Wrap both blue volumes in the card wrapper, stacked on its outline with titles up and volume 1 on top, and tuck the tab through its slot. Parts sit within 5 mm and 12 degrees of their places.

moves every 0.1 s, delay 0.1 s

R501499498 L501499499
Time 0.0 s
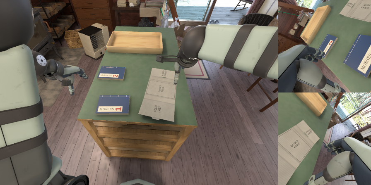C550 R539589353501600499527501596081t513490603i518589604m503590605r489590602e561519269 L437599344500600499472499404081t513510603i518411604m503411605r489410602e462509284 E517550

B503503502
B509511508
B518522516
B526532523
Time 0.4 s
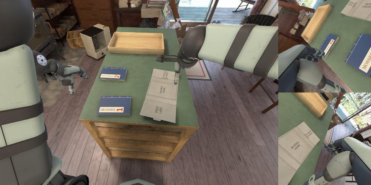C549 R539589353500600500527500596081t513490603i518589604m503590605r489590602e561519270 L436598345500600499472499404081t513510603i518411604m503411605r489410602e462509285 E517550

R494502505 B533541529
B536546533
B538549535
L499498496 B538548535
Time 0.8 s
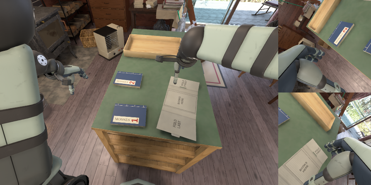C550 R539590353501600499527501596081t513490603i518589604m503590605r489590602e563519266 L437599345500600498472499404081t513510603i518411604m503411605r489410602e465509281 E517550

B535544532
B530538528
B524530522
B517520515
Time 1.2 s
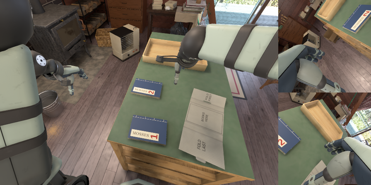C550 R539590352501600499527501596081t513490603i518589604m503590605r489590602e564518266 L437599344501600499472499404081t513510603i518411604m503411605r489410602e465509281 E517550

B508509507
hold
hold
hold
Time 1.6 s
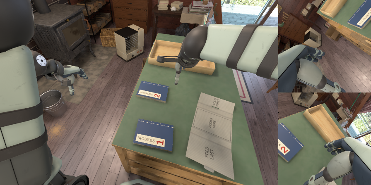C550 R539589352501600499527501596081t513490603i518589604m503590605r489590602e562518268 L437599344500600499472499404081t513510603i518411604m503411605r489410602e463509282 E517550

hold
hold
hold
hold
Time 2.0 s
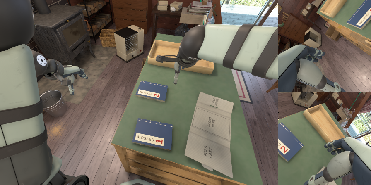C550 R539590353501600499527501596081t513490603i518589604m503590605r489590602e561519269 L437599345500600499472499404081t513510603i518411604m503411605r489410602e463509284 E517550

hold
hold
E499500
E486504
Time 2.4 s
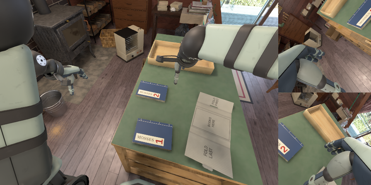C550 R539589353501600499527501596081t513490603i518589604m503590605r489590602e561519270 L437599345500600499472499404081t513510603i518411604m503411605r489410602e462509284 E517550

E463510
E441516
E435517
E452513
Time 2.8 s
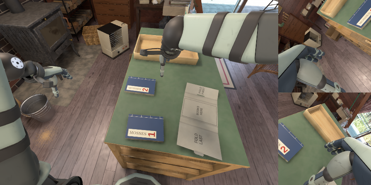C552 R519589358501600499512501599081t513490603i518589604m503590605r489590602e555518279 L420598334501600499488499401081t513510603i518411604m503411605r489410602e455508278 E507552

hold
hold
hold
hold
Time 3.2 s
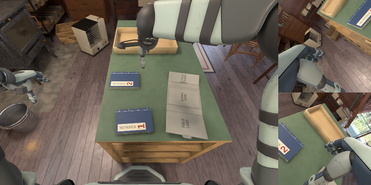C554 R503588359501600499499501600081t513490603i518589604m503590605r489590602e548517286 L407597323501600499501499400081t513510603i518411604m503411605r489410602e449508272 E500554

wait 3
Li499500500m500504500r500501500
Li498500500m500524497r500515501
Li496500500m501545480r500540492
Li496500500m501544466r502552468
Lm501526463r502538454
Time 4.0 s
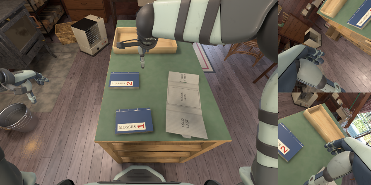C554 R503588359501600499499501600081t513490603i518589604m503590605r489590602e548517286 L407597323501600499501499400074t513510603i516411604m504437600r489429602e449508272 E500554

Lr502515464
hold
Lm500501497r500500495
hold
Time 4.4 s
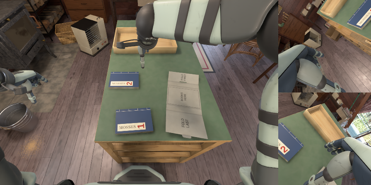C554 R503588359501600499499501600081t513490603i518589604m503590605r489590602e548517286 L407597323501600499501499400060t513511603i513412604m505463564r492466557e449508272 E500554

Ri499500500m500496500r500499500 Lm500500499
Ri498500500m500476497r500485501
Ri496500500m501455480r500459492
Ri496500500m502456466r502448467
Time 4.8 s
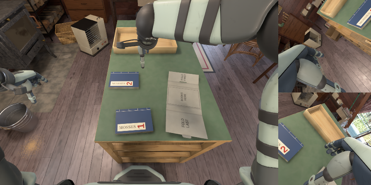C554 R503588359501600499499501600079t513490603i516589604m503573604r489580603e548517286 L407597323501600499501499400060t513511603i513412604m505463563r491467555e449508272 E500554

Rm501474463r502463457
Rm501491476r502485467
hold
Rr500499494
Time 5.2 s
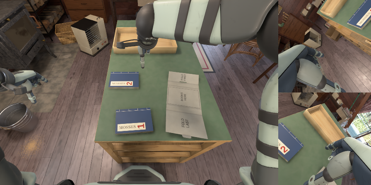C554 R503588359501600499499501600060t513490603i513588604m505537564r491533561e548517286 L407597323501600499501499400060t513511603i513412604m505463563r491467555e449508272 E500554

R501500499r500500496 L501500500
R501503501500500501500r500501497 L504502504500500499500
R501508504500500502500 L507506510500500498500
R502516509500500504500 L513513520500500496500
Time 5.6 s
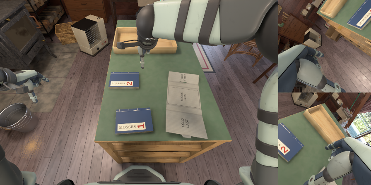C554 R503589360500600499499501600060t513489603i513588604m505537563r492534556e548518287 L408598324502600499501499400060t513511603i513412604m505463563r491467555e449508273 E500554

R503523513500500506500 L518519529500500495500
R503528515500500507500 L522522535501500494500
R503530516501501507500 L523523536501499494500
R503530515501501507500 L524523536501499493500
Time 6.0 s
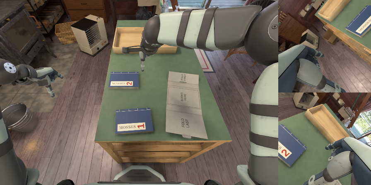C554 R503599366492600499499501600060t513489603i513588604m505537563r492534556e551523292 L416607337510600499501499400060t513511603i513412604m505463563r491467555e448513280 E500554

R503529515500500507500 L523523536501500493500
R503528515500500507500 L523523536501500494500
R502529515501500507500 L523524536501500494500
R503530516501500507500 L523524536500500494500
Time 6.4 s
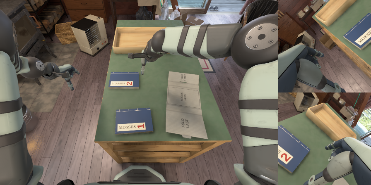C554 R503612373482598499499501600060t513489603i513588604m505537563r492534556e554532299 L426617353519598500501499400060t513511603i513412604m505463563r491467555e446522290 E500554

R503530516500500506500 L523524536500500494500
R502529515500500506500 L523523536501499494500
R502529515501500506500 L522523536501499495500
R503530515501500506500 L522524536501500495500
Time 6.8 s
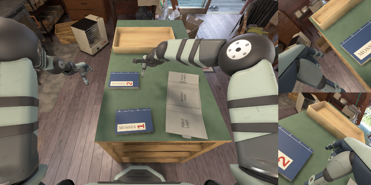C554 R504625380473596499499501600060t513489603i513588604m505537563r492534556e556544305 L435628369528596500502499400060t513511603i513412604m505463563r491467555e444534299 E500554

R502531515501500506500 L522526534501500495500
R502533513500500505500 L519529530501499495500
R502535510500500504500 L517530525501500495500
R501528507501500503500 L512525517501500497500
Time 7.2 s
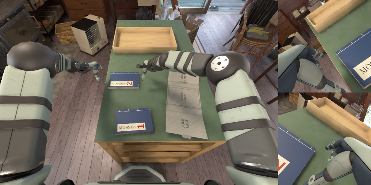C554 R504637386466594499499500600060t513489603i513588604m505537563r492534556e556557309 L443638382534594500502499400060t513511603i513412604m505463563r491467555e441549306 E500554

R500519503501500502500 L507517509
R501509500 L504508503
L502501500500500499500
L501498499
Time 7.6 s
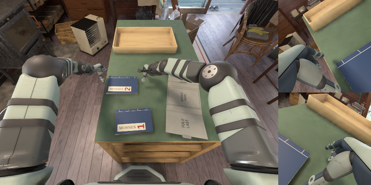C554 R504647389463593500499500600060t513489603i513588604m505537563r492534556e555566310 L447647388537593501502500400060t513511603i513412604m505463563r491467555e440560308 E500554

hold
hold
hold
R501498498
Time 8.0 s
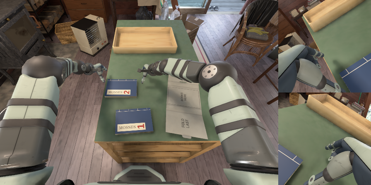C554 R504647389463593500499500600060t513489603i513588604m505537563r492534556e555566311 L447647388538593501502500400060t513511603i513412604m505463563r491467555e439560309 E500554

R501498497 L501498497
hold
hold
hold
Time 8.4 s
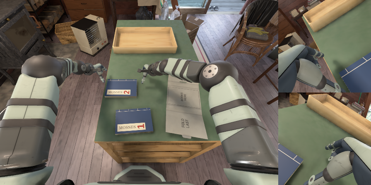C554 R504647388463593500499500600060t513489603i513588604m505537563r492534556e555566311 L447647388538593501502500400060t513511603i513412604m505463563r491467555e440560309 E500554

R500498494 L499499494
R499498487500501500500 L498498487
R497497477 L498497479e507490499
R496497469500501501500 L497497472e506485497
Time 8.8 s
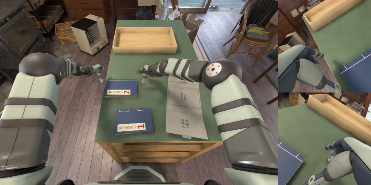C554 R504646385463593500500500600060t513489603i513588604m505537563r492534556e556564310 L446646384538593501502500400060t513511603i513412604m505463563r491467555e440558308 E500554

R496497466 L496497469500501500500e504486497
R496498467e510490497 L496497470e502486496
R496498474e507494498 L497499477
R498499484 L498499485
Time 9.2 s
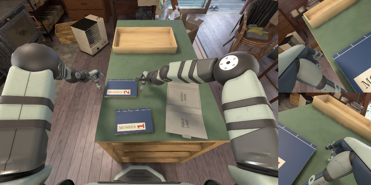C554 R502645372462593501500500600060t513489603i513588604m505537563r492534556e561557309 L444645373538593501502500400060t513511603i513412604m505463563r491467555e442551307 E500554

R499499492 L499499493
hold
hold
hold
R501502498 L501504499
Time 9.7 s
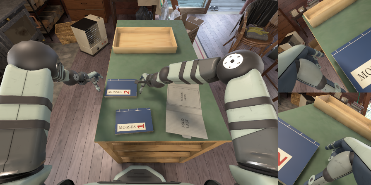C554 R501645369463593500500500600060t513489603i513588604m505537563r492534556e562556309 L444645370538593500501500400060t513511603i513412604m505463563r491467555e442549306 E500554

R500506498500501500500 L502509501
R500512498 L503515502
R499515499 L503518503
R498515499 L503518502
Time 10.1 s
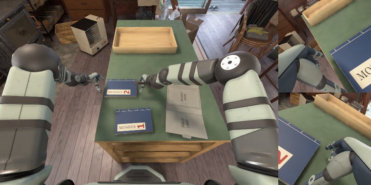C554 R501648369463593501501500600060t513489603i513588604m505537563r492534556e561557309 L444649371538593500501500400060t513511603i513412604m505463563r491467555e442552307 E500554

R498512499 L503513501
R499510498 L502508499
R500508498 L501506498
R501506498 L501503499
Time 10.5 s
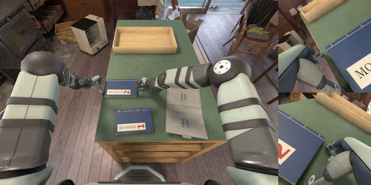C554 R500653369463593500501500600060t513489603i513588604m505537563r492534556e560562310 L445655372538593500501500400060t513511603i513412604m505463563r491467555e442557308 E500554

R501505499 L501503499
Ri500502499 Li500498499
hold
hold
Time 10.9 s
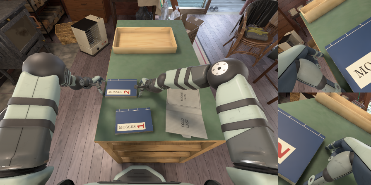C554 R500655370462593501501500600061t514488603i513587604m505537563r492534556e559563311 L445656373538593501501500400061t513511603i513413604m505463563r491467555e441558309 E500554

Rt498502501i499503499 Li500497499
Ri499504499
R499503498 L501502498t499498501i499496499
R498501498t498503501i499503499 L502501498
R497500498 L504499498
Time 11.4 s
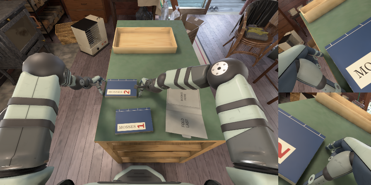C554 R500655370462593501501500600061t513489603i513588604m505537563r492534556e559563311 L445656372538593500501500400062t513511603i513410604m505463563r491467555e441558309 E500554

R495499498 L506498498
R493498498 L508498499i500501500
R492498498t501502501i500499501 L509498499i501502501
R494497499 L507497499
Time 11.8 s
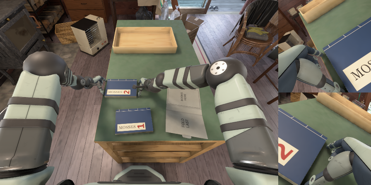C554 R499654369463593500501500600062t511489603i512591603m505537563r492534556e558563310 L447656372538593500501499400062t512510603i512409603m505463563r491467555e443557309 E500554

R496495499 L505495499t501499501
R497490499t502501500 L503490499501501500500
R498486499i501501500 L502486498t503500500
R499486499t504500501 L502487498t504501500
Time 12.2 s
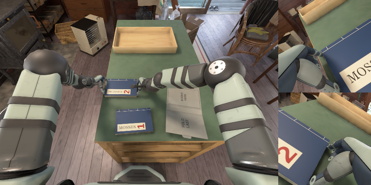C554 R497653369463593500501500600059t510491603i512588604m505537563r492534556e557561310 L449654372538593500501500400060t510509603i512410603m505463563r491467555e444555308 E500554

R499489498t505500501 L503490498500500500500t504501500
Rt506500501i502501500 L503494499t504501500i501501501
R499497499 Lt505501500
Rt506500501i502501500
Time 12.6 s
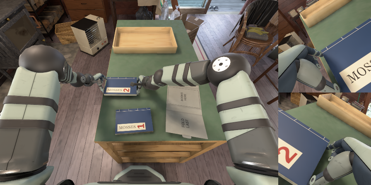C554 R497649369463593500501500600060t510490603i512589604m505537563r492534556e557559310 L449650372537593500501500400061t510510603i512410604m505463563r491467555e445552307 E500554

Rt507500501 Lt506501500
Li502500500
L503498498t506500500
Rt507500500 Lt506500501i502499500
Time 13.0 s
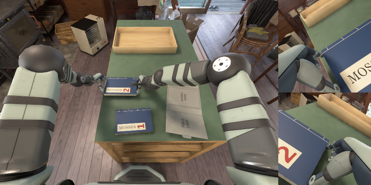C554 R497649368463593500501500600061t511489603i513589604m505537563r492534556e557558309 L449650372537593500501500400061t511511603i512413604m505463563r491467555e445552307 E500554

Ri501502500 Lt507499501
Li502498500
Rt508501501 Li502498500
L505499498
R501497498i502502499 L509498498
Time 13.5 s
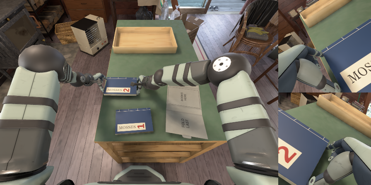C554 R497649368463593500501500600061t512489603i513588604m505537563r492534556e557558309 L449650372537593500501500400061t512511603i513411604m505463563r491467555e445552307 E500554

R509497496 L520498497t508499501i502499500
R521498493500501501500i502503499 L532499495500501499500
R535499490500502501500t509501501 L546499494500502499500
R545498488500503501500 L556499493500503500500t509500500
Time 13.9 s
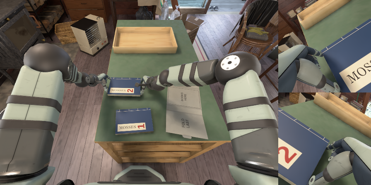C554 R504649367463593501502500600061t511489603i512588604m505537563r492534556e562557309 L457650371537593500500500400061t511510603i513410604m505463563r491467555e449551307 E500554

R550498487500503501500e541494489 L561499492501503500500t510500500
R551498486500503501500t510501501e542497487 L561499491501503499500e523497496
R550498486500503501500e540497484 L560499491500503499500t511500500e510497497
R548498486500503501500e538498482 L560499491500503499500i502500500e505498498
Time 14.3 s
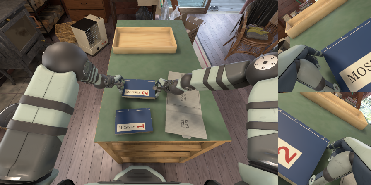C554 R526649363463593503506500600061t511490603i512589604m505537563r492534556e578554304 L479650368536593499495500400061t511510603i513410604m505463563r491467555e460549305 E500554

R548498487500503501500t511501500 L559499491500503499500t511500500e509503499
R549498487500503501500 L560498492500503499500t512500500i502500500e510506500
R550498487500503501500 L561499491500503499500t513500500e510511502
R549498487500503501500 L561499491500502498500e509514502
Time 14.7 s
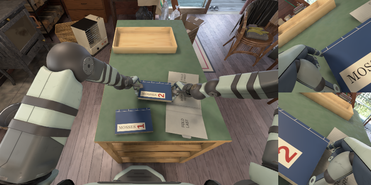C554 R549649358464593504511500599061t512490603i512589604m505537563r492534556e595553295 L502650366536593497490500400061t511511603i513411604m505463563r491467555e463548304 E500554

R548498487500503501500t512501501 L560499490500502498500t514499500e511519503
R548498488500503501500 L559499490500503499500e514524503
R547498488500503501500t513501500 L559499491500503499500e517528502
R543500489500503501500i503502499 L555500491t513498500e518529500
